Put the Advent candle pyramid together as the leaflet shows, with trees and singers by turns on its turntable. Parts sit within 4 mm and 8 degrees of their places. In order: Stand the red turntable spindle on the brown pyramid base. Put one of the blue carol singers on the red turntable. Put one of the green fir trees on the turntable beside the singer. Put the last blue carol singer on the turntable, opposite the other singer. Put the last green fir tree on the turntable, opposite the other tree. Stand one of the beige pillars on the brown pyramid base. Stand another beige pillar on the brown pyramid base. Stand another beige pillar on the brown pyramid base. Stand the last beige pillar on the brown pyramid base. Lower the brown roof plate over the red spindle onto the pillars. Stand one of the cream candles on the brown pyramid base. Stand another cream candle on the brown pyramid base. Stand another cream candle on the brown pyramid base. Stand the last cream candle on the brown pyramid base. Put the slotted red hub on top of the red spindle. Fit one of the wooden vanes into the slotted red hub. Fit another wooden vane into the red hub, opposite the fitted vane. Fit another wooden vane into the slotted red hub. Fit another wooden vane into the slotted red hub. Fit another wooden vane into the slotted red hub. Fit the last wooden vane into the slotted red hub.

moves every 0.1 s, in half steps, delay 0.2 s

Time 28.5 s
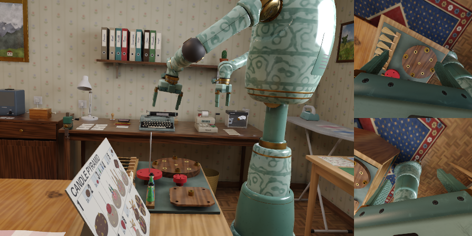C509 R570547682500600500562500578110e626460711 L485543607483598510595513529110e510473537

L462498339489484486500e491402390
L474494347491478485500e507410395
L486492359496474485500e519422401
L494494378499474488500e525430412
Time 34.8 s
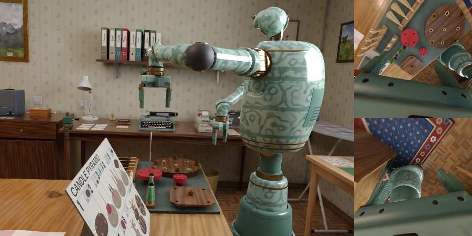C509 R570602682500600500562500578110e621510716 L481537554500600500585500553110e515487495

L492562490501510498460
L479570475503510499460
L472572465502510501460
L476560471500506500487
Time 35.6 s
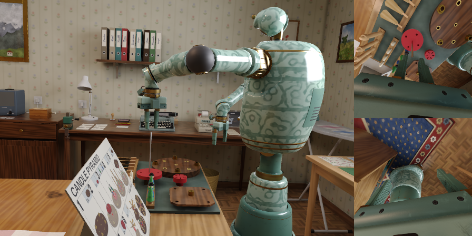C509 R570602682500600500562500578110e621510716 L477558548501600500590499544026e516489494

hold
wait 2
L498502504
hold
hold
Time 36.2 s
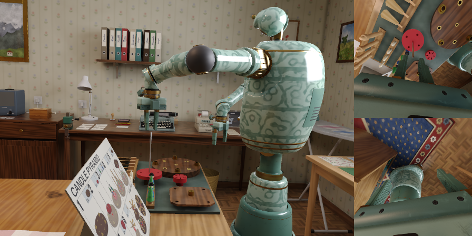C509 R570602682500600500562500578110e621510716 L477558548500600501590499544026e517489494

hold
L495524502
L495546502500500500493
L496560500
L497562501499500502497
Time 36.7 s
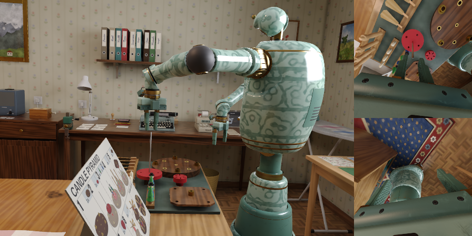C509 R570602682500600500562500578110e621510716 L477561548500600501590499545026e516490495

L497554501
L497544501
L497526501
L497512501500500500484
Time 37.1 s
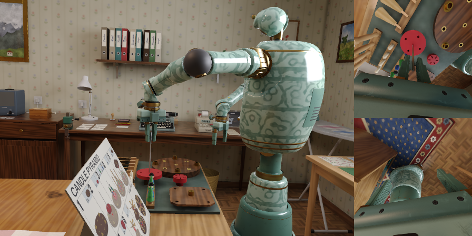C509 R570602682500600500562500578110e621510716 L477572548500600500590500545016e514492496

hold
hold
hold
L497502501
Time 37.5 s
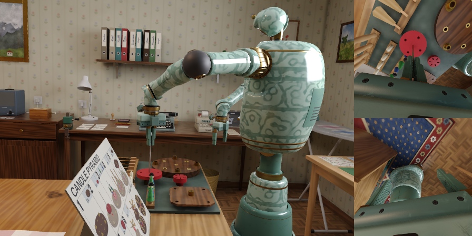C509 R570602682500600500562500578110e621510716 L477575548500600500590500544005e514493497

L497490503
L496476505
L495466506
L497460507
L504452515
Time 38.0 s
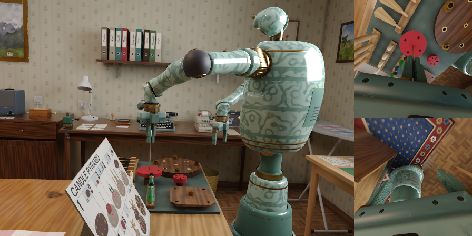C509 R570602682500600500562500578110e621510716 L477570549500600500590500544005e514492496

L513444528
L528442555
L543444579
L555460596
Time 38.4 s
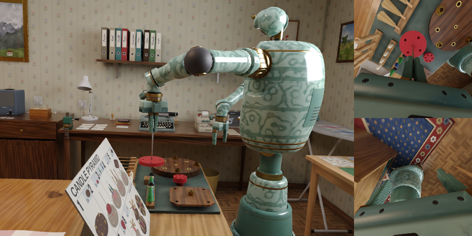C509 R570602682500600500562500578110e621510716 L481558555500600500590500545005e514490496

L561476605
L564498609e463510551
L562514608e461510561
L555536596
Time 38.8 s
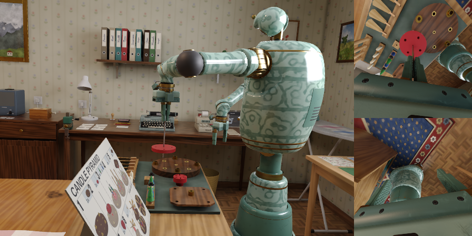C509 R570602682500600500562500578110e621510716 L492552573499600500590501545005e508493503

L546552581
L532554554
L515544529
L506528511
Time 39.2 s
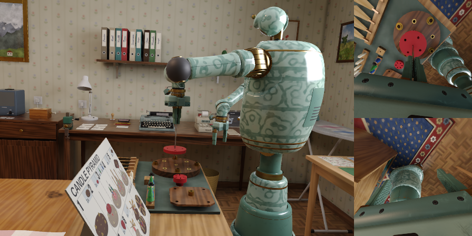C509 R570602682500600500562500578110e621510715 L505561592500600500590501544005e499500523

L498512504
hold
hold
hold
L497508503
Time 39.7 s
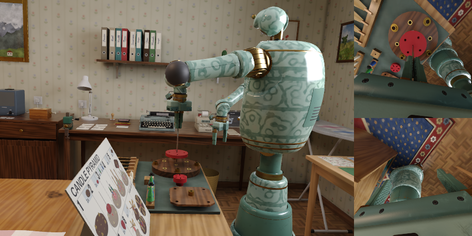C509 R570602682500600500562500578110e621510716 L506564594500600500590500544005e499501524

L497512503
L497514503
L497514503500502500500
L497514503
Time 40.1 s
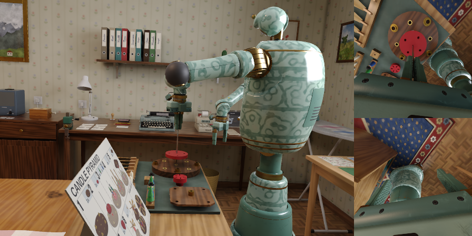C509 R570602682500600500562500578110e621510716 L505566594500600500590500544005e499502525

L497512503
L497512501
L497514501
L497514501
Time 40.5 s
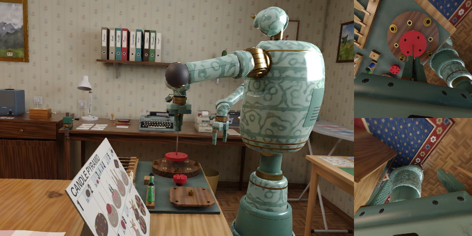C509 R570602682500600500562500578110e621510716 L505568594500600500590500544005e499503525

L497512503
L497512503
L497512501
L497514501
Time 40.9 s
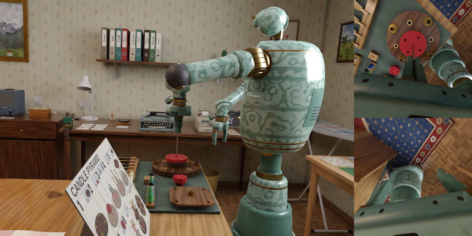C509 R570602682500600500562500578110e621510716 L505571594500600500590500544005e499504525

L497514501
L497512503
L497512503
L497510503
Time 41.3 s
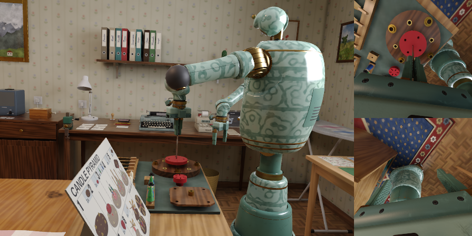C509 R570602682500600500562500578110e621510716 L505573594500600500590500544005e499505525

hold
L497506501
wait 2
L497504501
L497502501500500500515
hold
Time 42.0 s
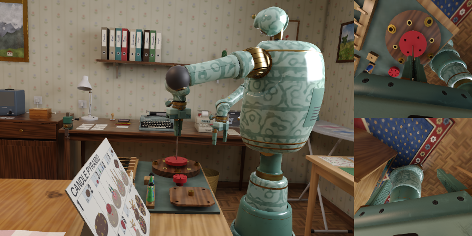C509 R570602682500600500562500578110e621510715 L505573594500600500590500544005e499506525

hold
hold
hold
L497490503
L497472503
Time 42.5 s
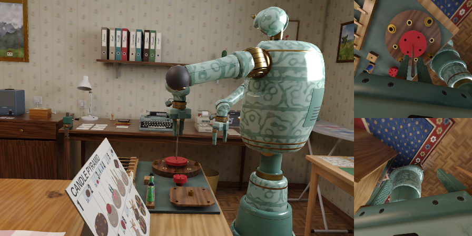C509 R570602682500600500562500578110e621510716 L505573594500600500590500544020e499505525

L497456503
L497450501
L496444500500502500500
L496440500504506500500
